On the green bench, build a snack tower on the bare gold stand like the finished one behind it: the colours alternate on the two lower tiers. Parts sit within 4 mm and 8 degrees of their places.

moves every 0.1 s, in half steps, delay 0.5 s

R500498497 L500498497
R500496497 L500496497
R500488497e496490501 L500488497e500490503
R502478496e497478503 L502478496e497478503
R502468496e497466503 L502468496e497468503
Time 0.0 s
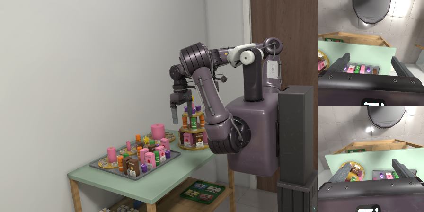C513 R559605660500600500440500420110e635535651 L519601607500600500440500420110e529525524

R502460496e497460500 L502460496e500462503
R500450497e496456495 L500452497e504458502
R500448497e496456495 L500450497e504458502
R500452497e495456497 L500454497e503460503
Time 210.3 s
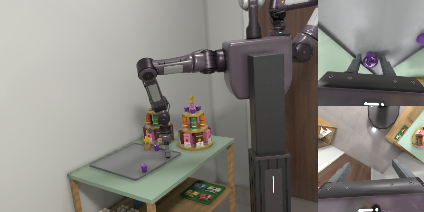C513 R672550729500600500400500499110e712482663 L497673687500600500498500600050e483544643

hold
hold
hold
L502476499
L502456499500500500496
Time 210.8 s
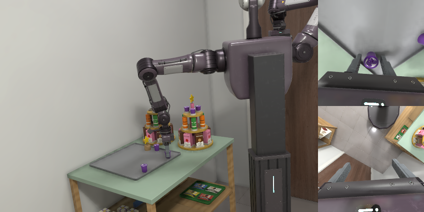C513 R673551729500600500400500499110e712482663 L497673686500600500498500600050e483544643

L503458497
L503468497
L500482497
L502494499
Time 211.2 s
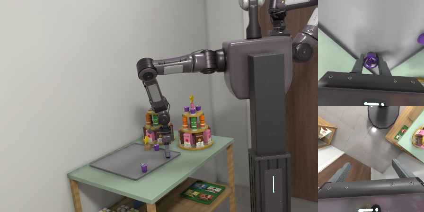C513 R672551729500600500400500499110e712482663 L497673686500600500498500600034e483543641

L502498499
hold
L503496500
L509484516
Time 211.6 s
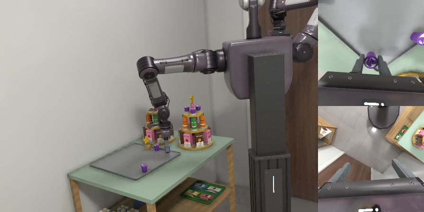C513 R673550729500600500400500499110e712482663 L497665686500600500498500600034e484541636

L514470538
L520456560
L524444577
L522438584500498500500
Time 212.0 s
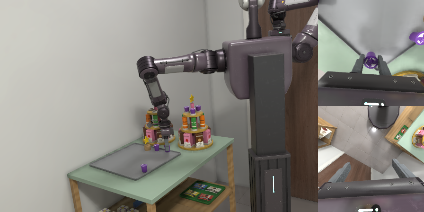C513 R672551729500600500400500499110e712482663 L497665687500600500498500600034e484541636

L518436585
L513434585
L510434584
L508436586
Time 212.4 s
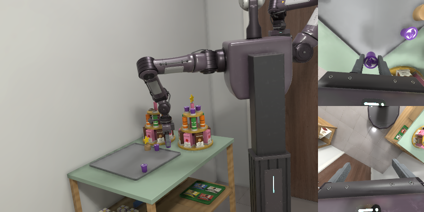C513 R673550729500600500400500499110e712482663 L500657697500600500498500600034e483543641

L503436585500498500500
L498436586
Re500500503 L494436585e512488575
L491436584e517472575
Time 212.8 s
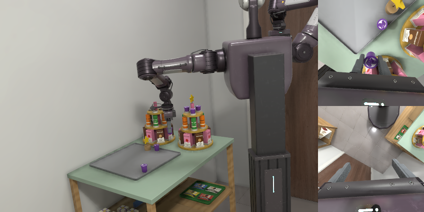C513 R673551729500600500400500499110e712482663 L504643716500600500497500600034e482545653

L487436586e526456578
L483446587500498500500e533444580
L475456590e542446582
L471472586e548460580
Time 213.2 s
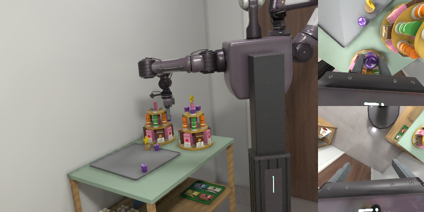C513 R672551729500600500400500499110e712482663 L504629736501600500496500600034e484544669

L471488576e551478577
L478504554
L485514532
L494520511
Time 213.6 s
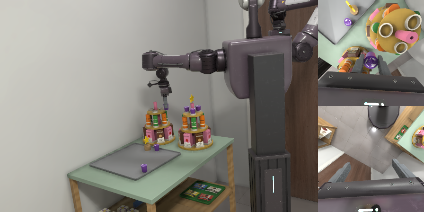C513 R673551729500600500400500499110e712482663 L501618753501600499496501600034e489536682

L500522500
L502514496
hold
hold
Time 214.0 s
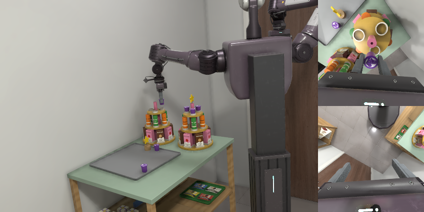C513 R673551729500600500400500499110e712482662 L495615770501600499495501600034e499531697

hold
L503498497
hold
hold
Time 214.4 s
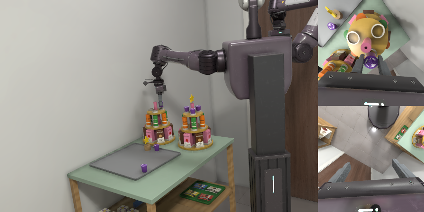C513 R672550729500600500400500499110e712482662 L494620771501600500495500600034e500533699

L505498496
hold
hold
hold
hold
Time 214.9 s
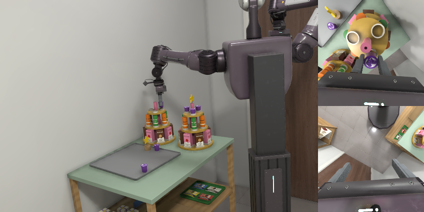C513 R673551729500600500400500499110e712482662 L494620771501600500495500600034e500533699

L500500497
L500504497
L502508496
L503508497
L503508497
L503508497
L502508496
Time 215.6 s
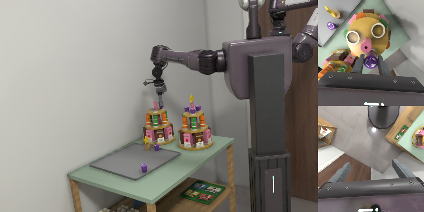C513 R673551729500600500400500499110e712482662 L494621771501600500495500600034e500533699

L500506497
hold
L503498497
hold
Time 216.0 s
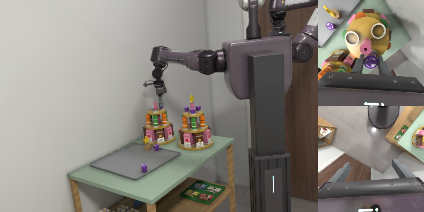C513 R673551729500600500400500499110e712482662 L494623771501600500495500600034e500534700

hold
L503498497501500502511
hold
hold
